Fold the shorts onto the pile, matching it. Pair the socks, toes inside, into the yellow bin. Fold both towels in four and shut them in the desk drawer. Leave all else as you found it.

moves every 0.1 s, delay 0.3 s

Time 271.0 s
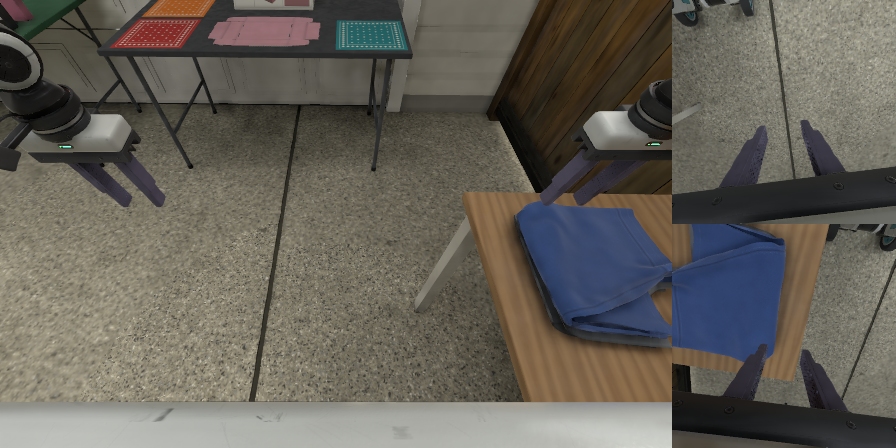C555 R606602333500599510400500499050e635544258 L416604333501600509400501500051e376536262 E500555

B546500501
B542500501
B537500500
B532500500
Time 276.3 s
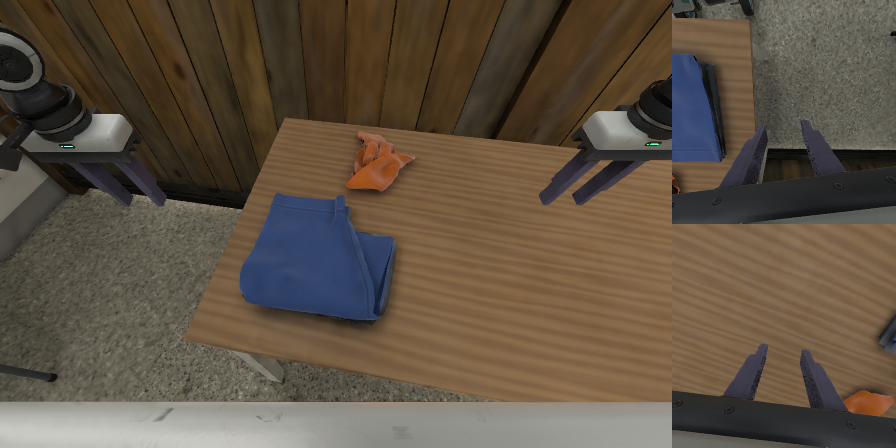C555 R605603334500599511400500499050e635545258 L417604334501599510400501501051e377536263 E500555

R473510518504495500505 L540507519504507499506
R474510519504495501500 L541506519503508499500e522500525
R475510519504496501505e490506513 L541506520503507499505
R474510519505496501500 L541505520504507499500
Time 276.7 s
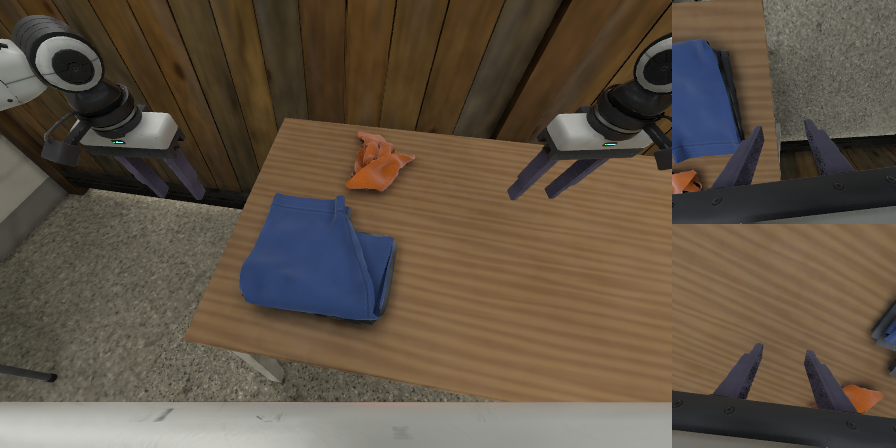C555 R595607341499599516400500493063e631548264 L433607341503599514401501510062e384538273 E500555

R473509519505495501505 L541506519504508499505
R474511518504495501500 L540507518504508499500
R474510519504495500505 L540506520504507499505
R474510518504496500500 L541506519504507499500
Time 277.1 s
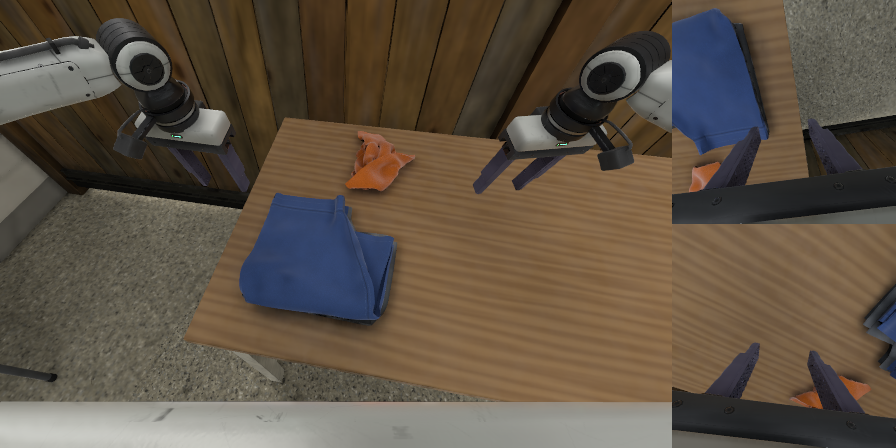C555 R584611349496598522401499486073e626551271 L451609350506598518402502521072e394538284 E500555

R474510518504496501505 L541506519504507499505
R474510518505495501500 L541506519504507499500
R475509518505495501500 L539506518504507500503
R479507515504497501500 L532504515503506500500
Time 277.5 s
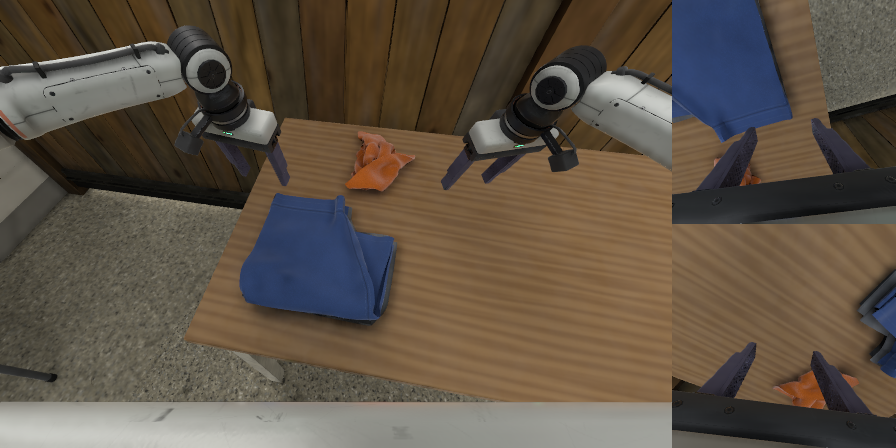C555 R573615357494596526402500479083e619554278 L467612357509597521405502531082e408541293 E500555

R485505510502498500500 L522502511502504499500
R493503505501499500500 L511501505502502499500
R498500502501499500503
L501500500
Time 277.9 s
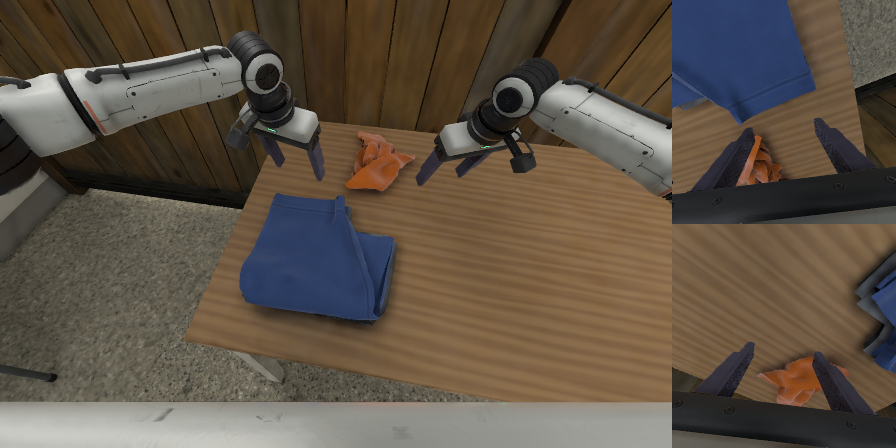C555 R561620365491594532404500472088e612558283 L486615366512596525409500542090e422544299 E500555

hold
hold
hold
hold
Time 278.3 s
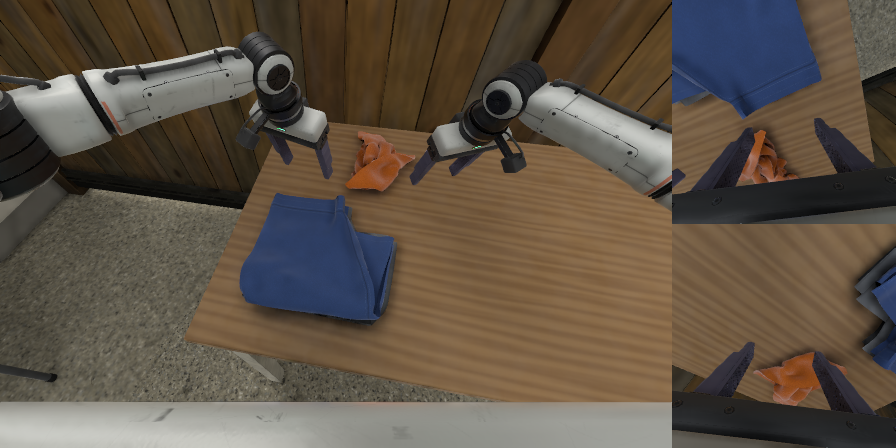C555 R559620367490594533404500471088e610558284 L489615368513596527410500544090e425544299 E500555

hold
hold
L499500499
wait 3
B504500500
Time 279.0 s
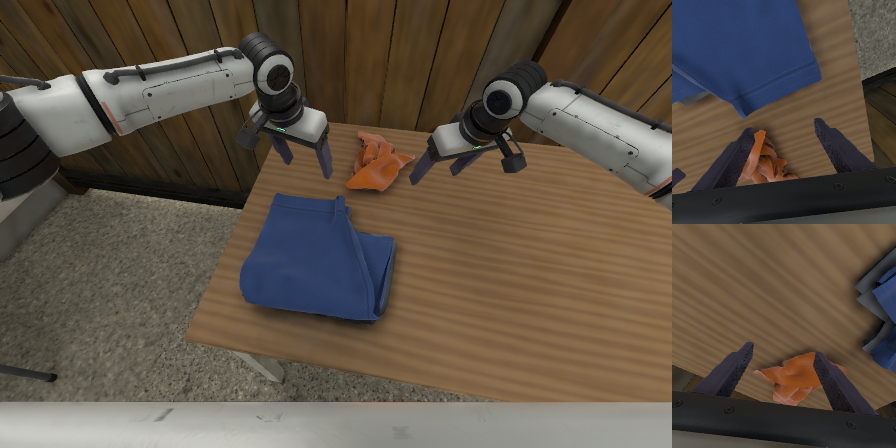C555 R559620366490594533404500471091e610558284 L489615367513596527410500544090e424544299 E500555

B515500500
B527500500
B530500500
B520500500
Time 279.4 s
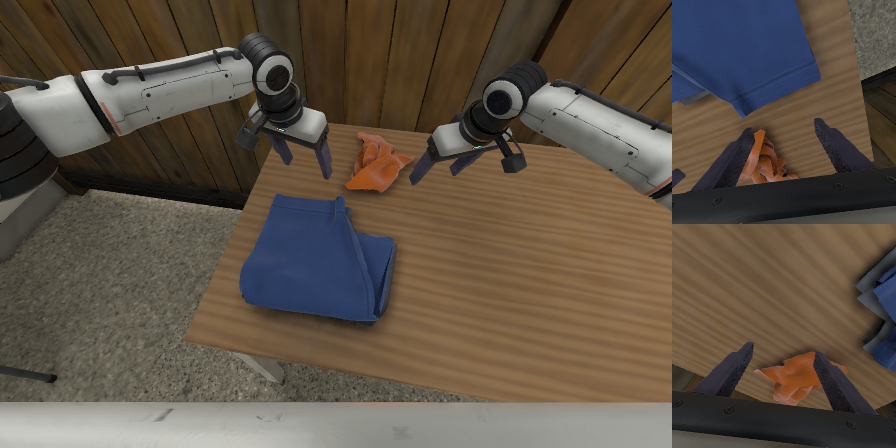C555 R559620367490594533404500471091e610558284 L488615368513595527410500544090e424544299 E500555

hold
hold
hold
hold
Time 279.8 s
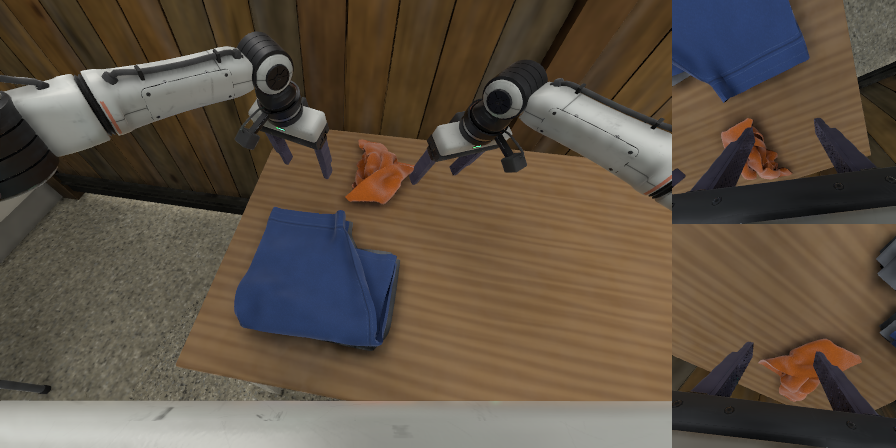C555 R559621366490594532404500471091e610558282 L488616367513596526410500544090e424544298 E500555

hold
hold
hold
hold
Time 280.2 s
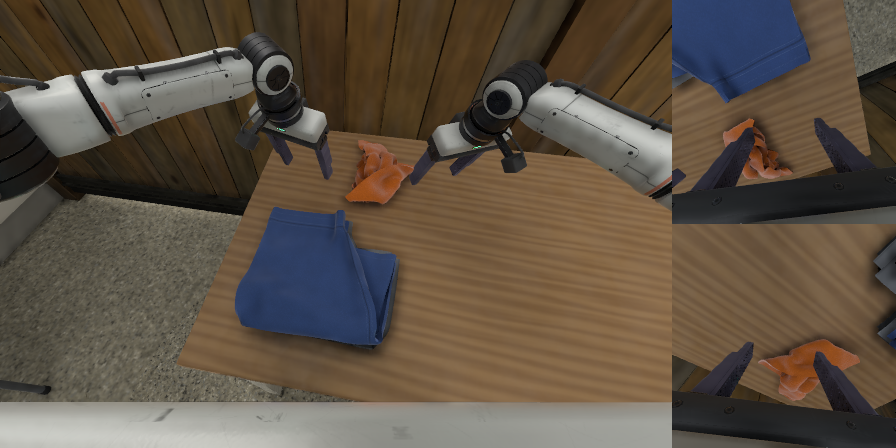C555 R559620366490594533404500471091e610558284 L488615367513596527410500544090e424544299 E500555

R500501500 L500501500
R500505500e500505500 L500505500e500505500
R500513500e500513500 L500513500e500513500
R500520500e500519500 L500520500e500519500
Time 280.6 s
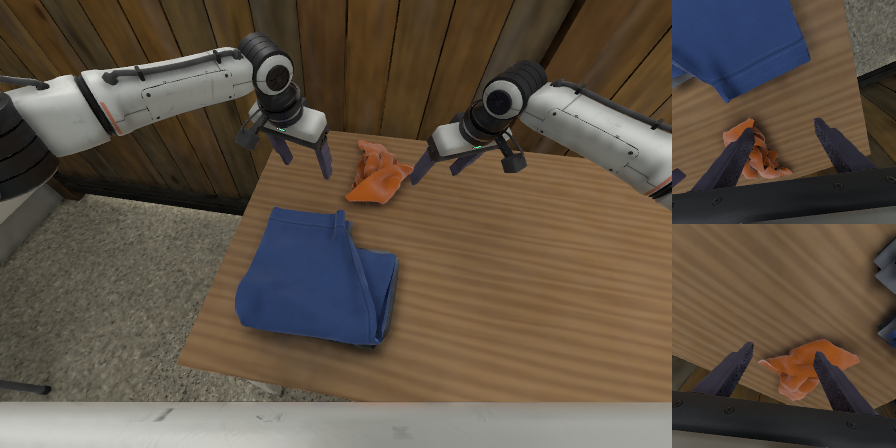C555 R559620366490594533404500471091e610558284 L488615367513596527410500544090e424544299 E500555

R500521500e500521500 L500521500e500521500
R500516500e500518500 L500516500e500518500
R500508500e500510500 L500508500
L500502500
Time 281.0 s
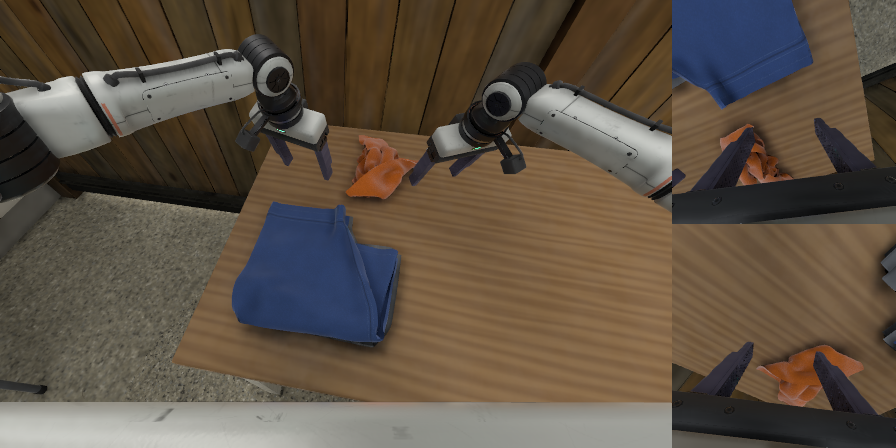C555 R559621366490594533404500471091e610557284 L488616367513596527410500544090e424543299 E500555

hold
hold
hold
R500501501501500500497 L501500501500503501500
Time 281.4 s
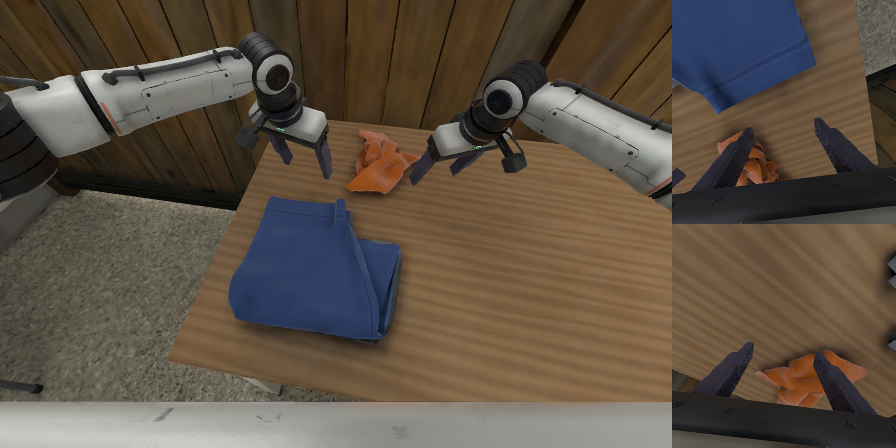C555 R559620367490594533404500471091e610558284 L488615367513595527410500544090e424544299 E500555

R500500501502501501492 L502500503501507502495
R500500503502502502500 L503499504501511503500
R500500505503502502500 L504499504502515503492
R500500508504502502500 L505499505502516504500
R500499509504503502492 L507500504502515504500
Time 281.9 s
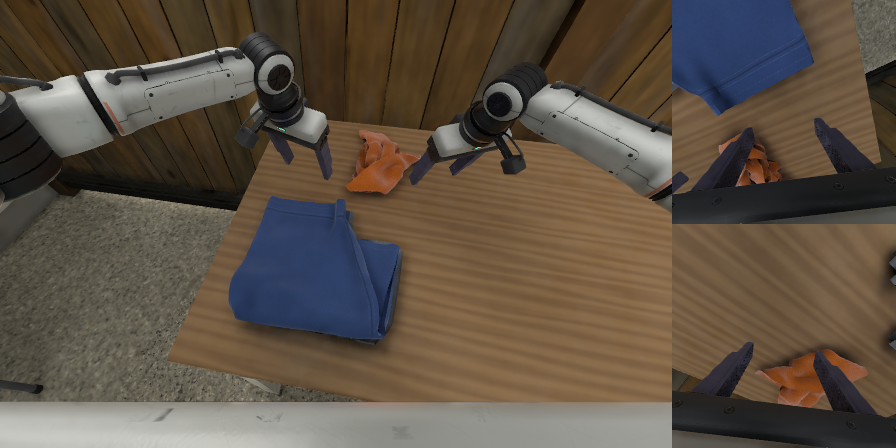C555 R559620367490593534404500471091e611559283 L489615368513596526413498549090e425544299 E500555

R500499511504503502500 L508499504502515504497
R499499513504502502495 L508500503502516504494
R499500514503502502500 L510500503502516504500
R500500515503502502495 L511500502502515504496
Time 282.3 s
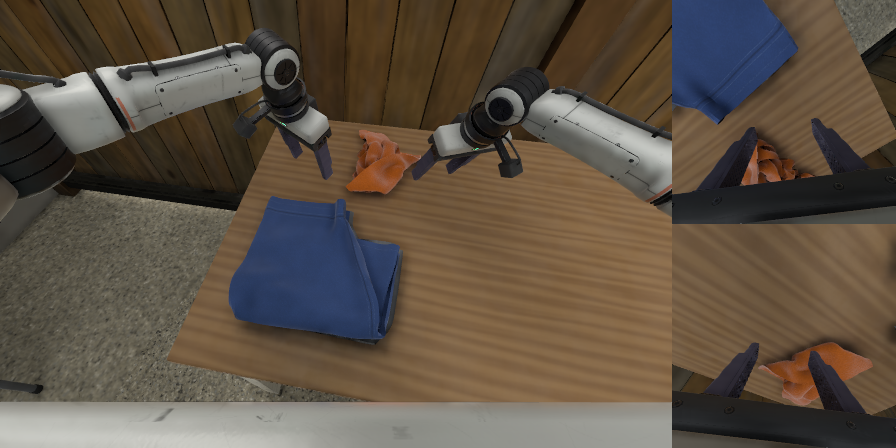C555 R559620370489591539403499475075e611560282 L491615370514596526427492567082e428544300 E500555

R500500517504502502500 L511500501501515504500
R500500518504502502496 L511499502501515504497
R499499519504502502500 L513499501502515504500
R499499519504503502495 L513500500502515504497
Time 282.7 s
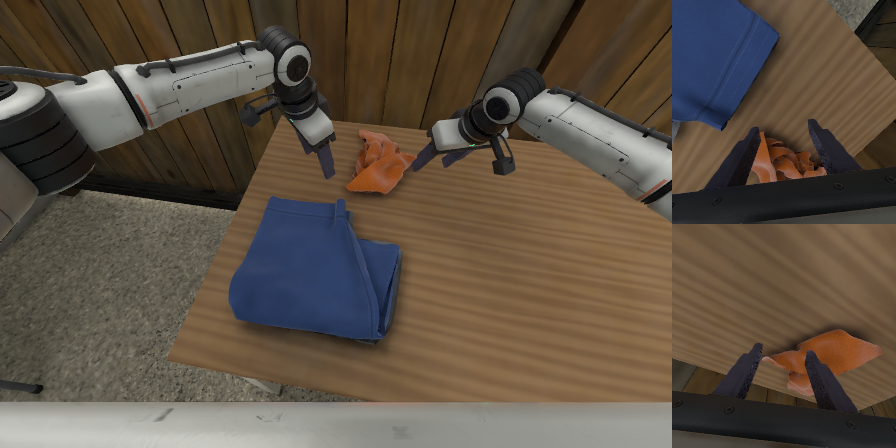C555 R559620376487589544403497478065e609561284 L496615371514596525446486583072e433544301 E500555

R499499520504503502500 L512500500502516504500e512496501
R499499521504502502495 L513500499502516504497
R500499522504502502500 L514500499502515503500
R499501522504502502500 L514502499502514503500
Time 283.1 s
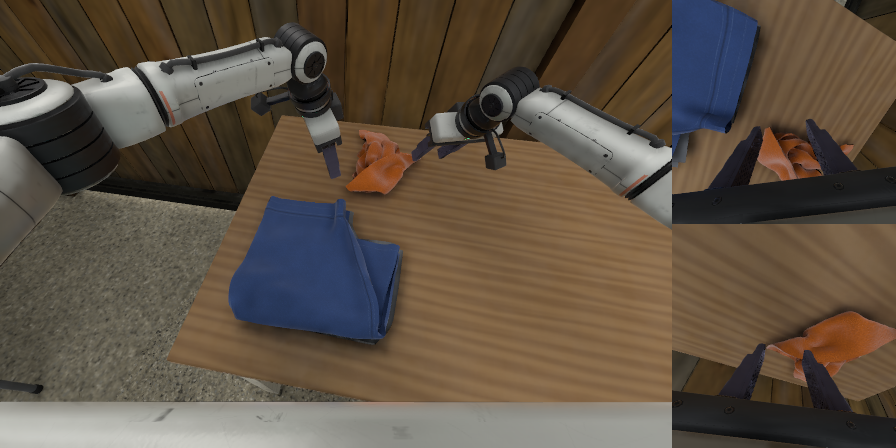C555 R559620384486586550402495481056e606562286 L501615371514596524468482593066e440544302 E500555

R497507525503502501500 L515511498501511503500
R497514527502502501500 L516520497501507502500
R497517522 L514523498
R498514515501500500500 L510520499
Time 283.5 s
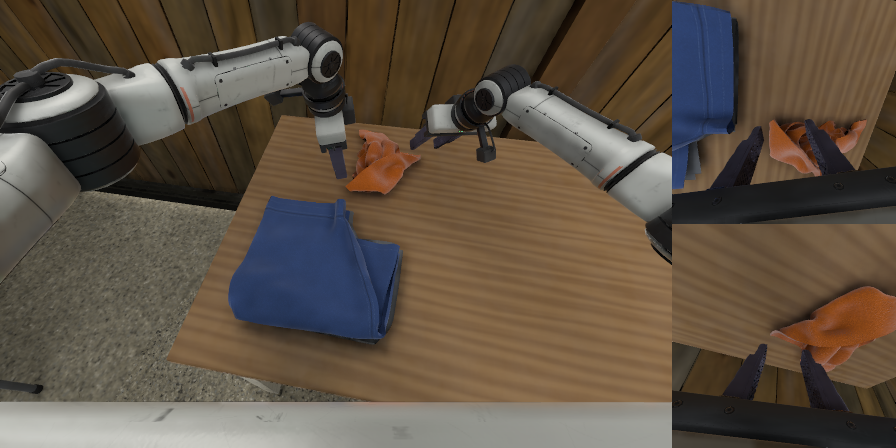C555 R558620394485582555402492484051e600562289 L507615371514596523492478597063e445543302 E500555

R498508508 L505511499
hold
hold
hold
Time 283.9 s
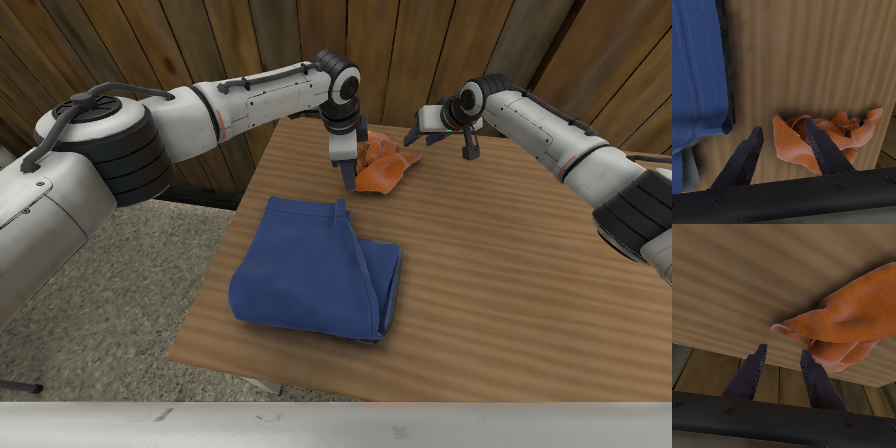C555 R557626404484581556401491485051e588563294 L513624370514596523499477597063e452548301 E500555

hold
hold
R500503501 L500502500
R500506502 L500505500
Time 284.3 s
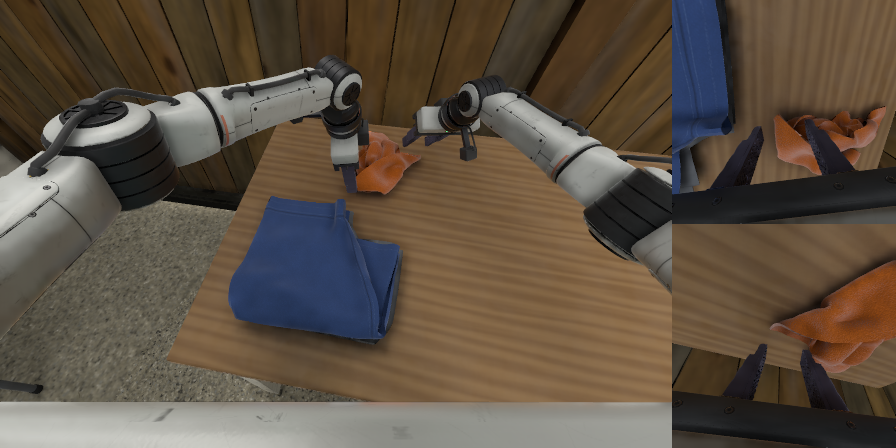C555 R557627404485581556401492485051e587563294 L513625370514596523498477597063e452549301 E500555

R499509503 L501508500
R499511503 L501510499
R499512502 L501512498
R499512502 L500513499
R500511501 L500513500
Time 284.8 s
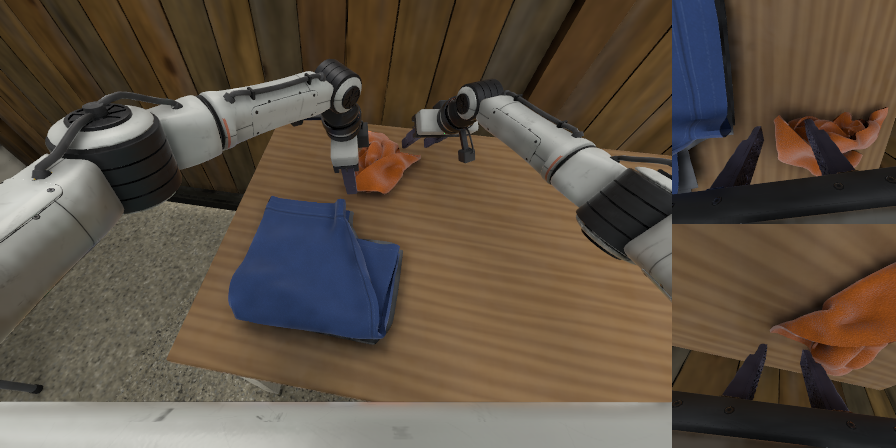C555 R557629405485581556401492485051e585564295 L513626370514596523498477597063e453550300 E500555

R500510501 L500512500
R501508500 L500510500
R499505500500500499497 L500507500
L500504500
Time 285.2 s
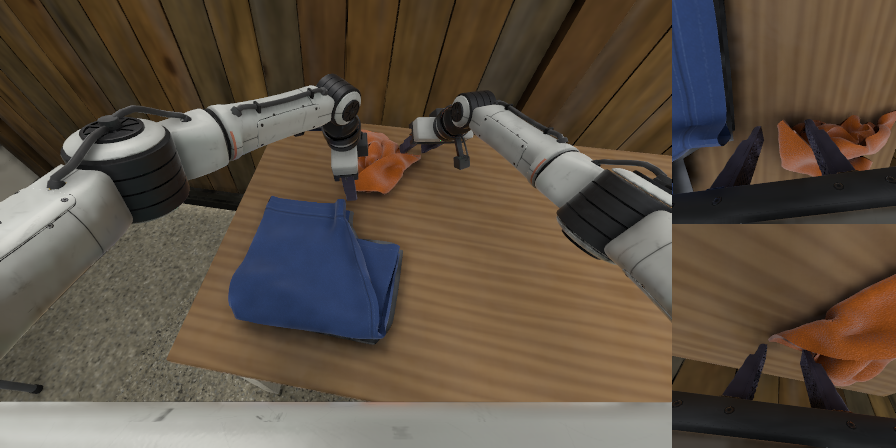C555 R556635406484581556401492485051e580565295 L513632369514596523498477597063e454553300 E500555

R500501501 L500501500
hold
R500500500
hold
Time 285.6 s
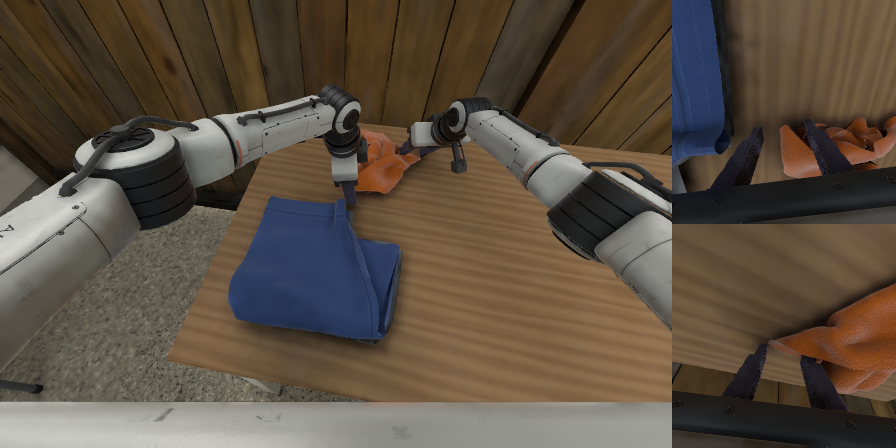C555 R556637406485581556401492485050e578565296 L513636369514596523498477597063e455555299 E500555

hold
hold
R500500500500500500503
R500500500500500501500
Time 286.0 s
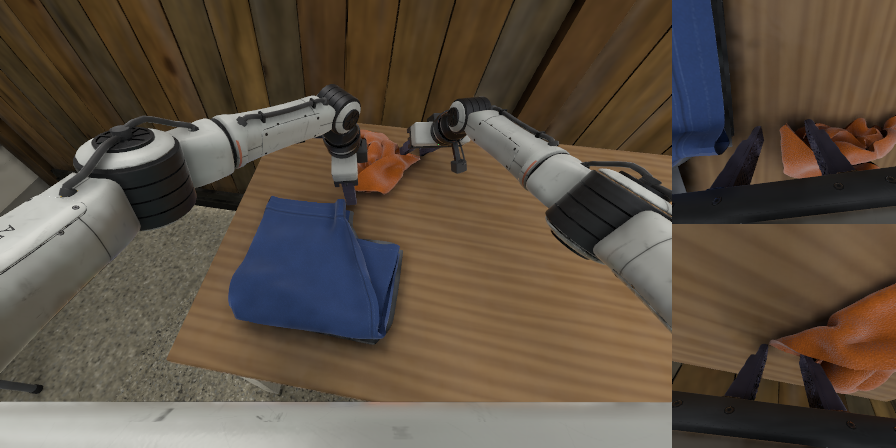C555 R556637406485581556401492485048e578565296 L513636369514596523498477597063e455555299 E500555

R500501500
R500502500
R499502500500500500503
R500502500500500500497
hold
R500502500
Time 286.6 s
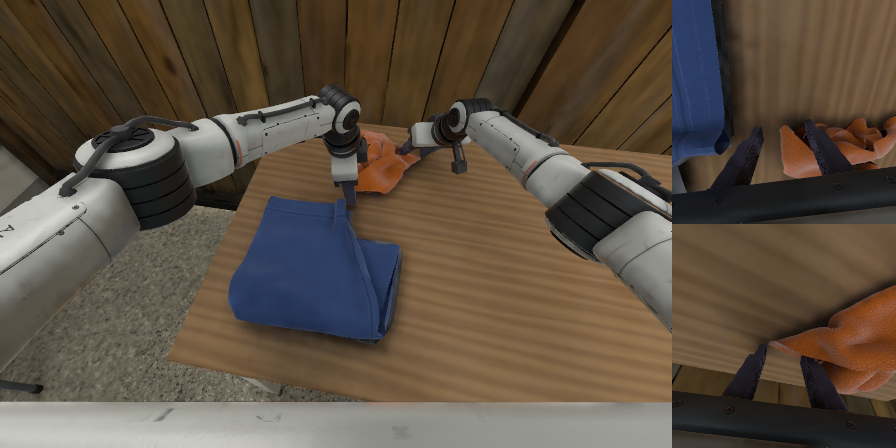C555 R556638406485581556401492485051e577565296 L513635369514596523498477597063e455554299 E500555

hold
R499503500500500501495
R497503499
R495503499500500501493
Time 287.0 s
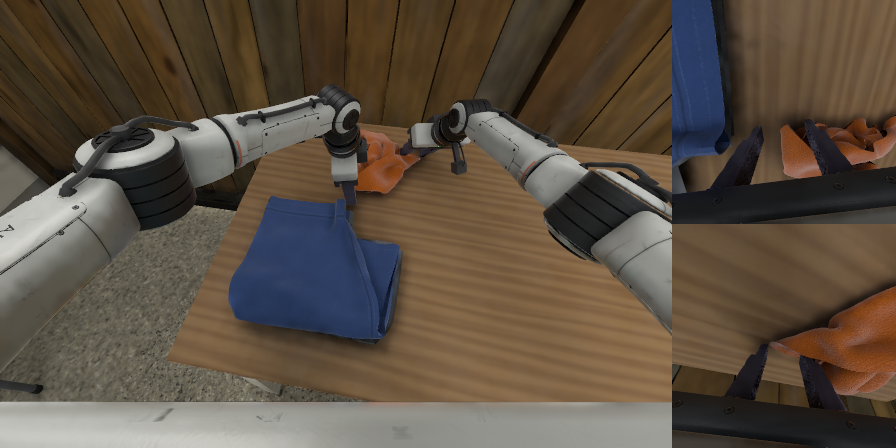C555 R556638406485581556401492485048e577565296 L513635370514596523498477597063e455555299 E500555

R494503499499500502500
R492503499499500503492
R491503498499499504500
R493503499499499504492
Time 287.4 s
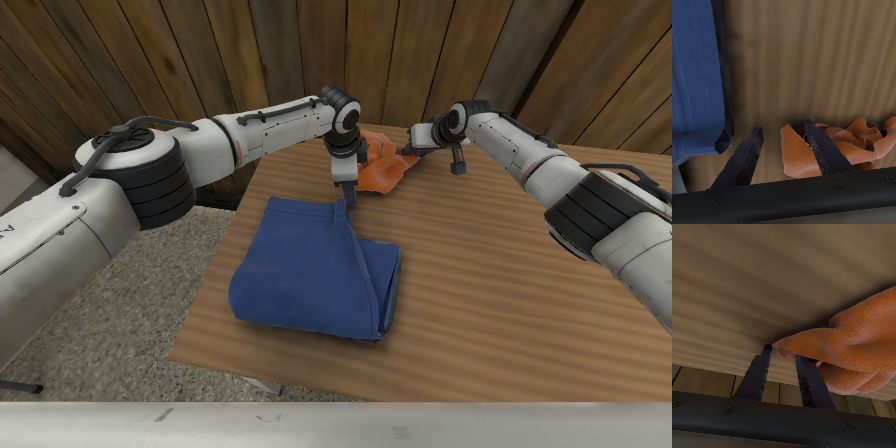C555 R556638406485581557401491486037e577566296 L513635370514596523498477597063e455555299 E500555

R493503499499500504500
R491503498499500505493
R492503498499499505500
R494503499499499505493
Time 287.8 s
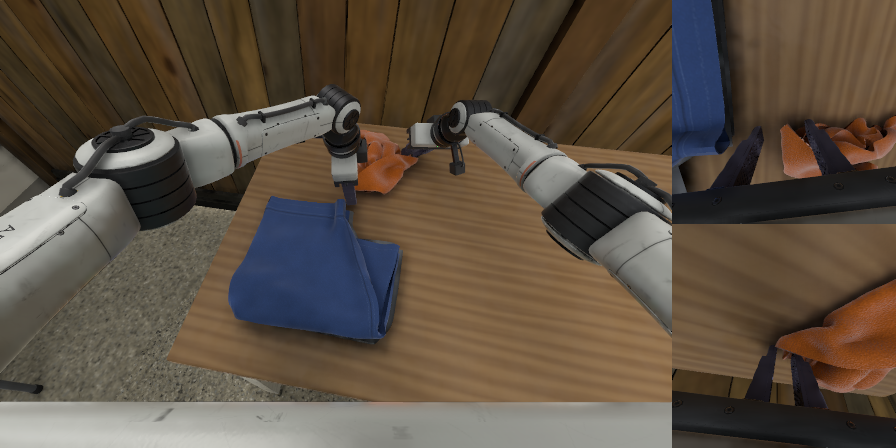C555 R555638406482581556402487486022e576565296 L513635370514596523498477597063e455555299 E500555

R493503499
R497502499500500501497
hold
R500503499
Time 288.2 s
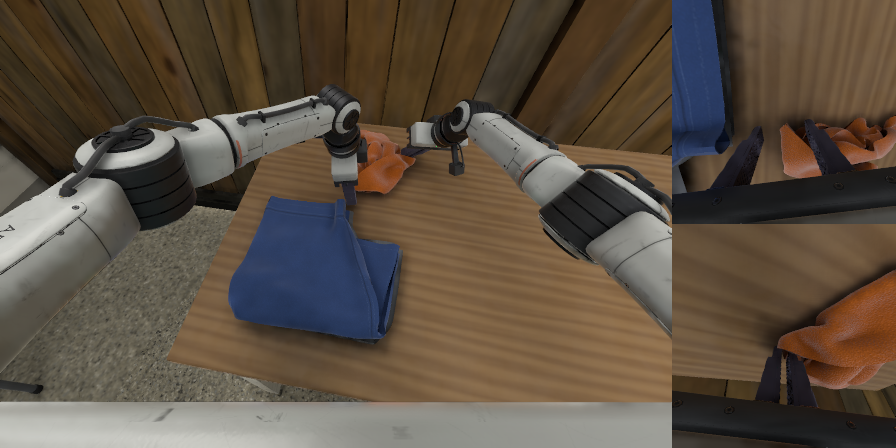C555 R552638406476580555403481486008e575565296 L513635370514596523498477597063e455555299 E500555

hold
R500504500500500500497
hold
hold
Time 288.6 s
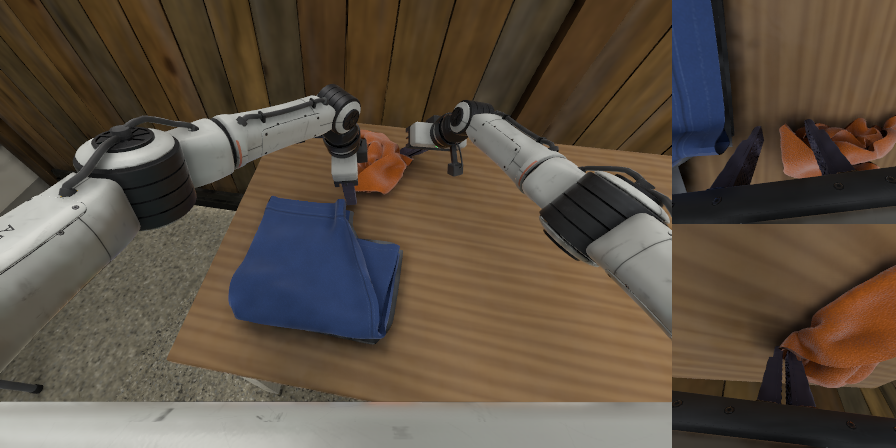C555 R551638406475579555403480486006e576566296 L513635370514596523498477597063e455555299 E500555

hold
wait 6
L500501501499500500492
hold
hold
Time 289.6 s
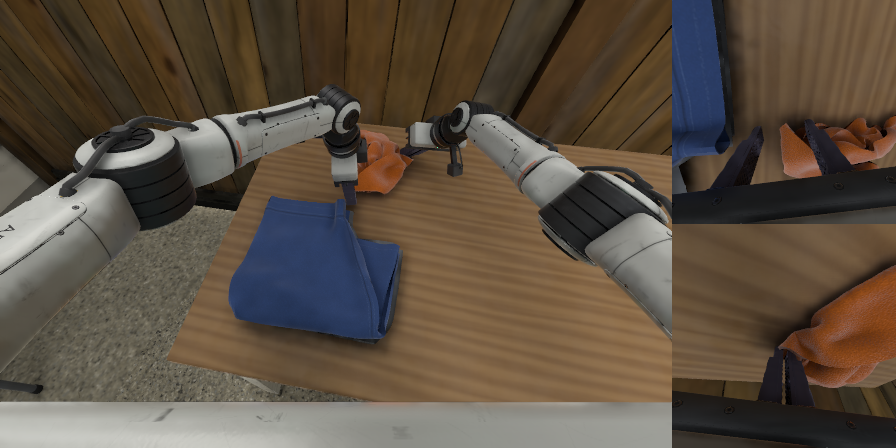C555 R551638406475579556403480486005e576566296 L513635370514596523498477597063e455555299 E500555

hold
L500501500
L500501500500500500492
hold
